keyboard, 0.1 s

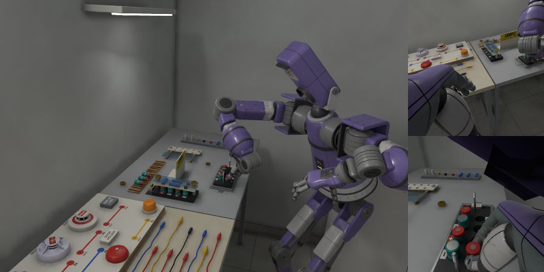R 152 714 1408, -51 82 25, 39 -3 92, 8, tips 16 31 124, 15 64 125, 7 45 63, -10 43 56. L 377 520 932, 10 91 41, 97 0 -25, 96, tips 15 12 123, 21 -106 124, 4 -106 125, -13 -107 122. Base. Camera 1582, 2 35 94, 100 -5 0

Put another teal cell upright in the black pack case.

R> f1 x8 thumb 1 4 -2 index 0 -4 -2
